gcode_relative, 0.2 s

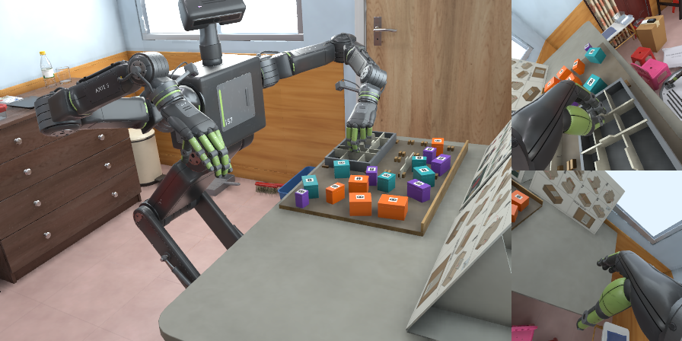R 376 -442 251, 0 0 -100, 100 0 0, 96, tips 15 -12 123, 21 106 124, 4 106 125, -13 107 122, -28 104 102. L 405 171 60, 1 -9 -100, -12 99 -9, 0, tips 16 -42 124, 25 -54 125, 7 -54 125, -10 -43 56, -22 -42 51. Camera 1075 -1122 658, -58 70 -41, 79 60 -10

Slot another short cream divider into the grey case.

T2 G91 G1 X0.1 Y0.2 Z-7.8
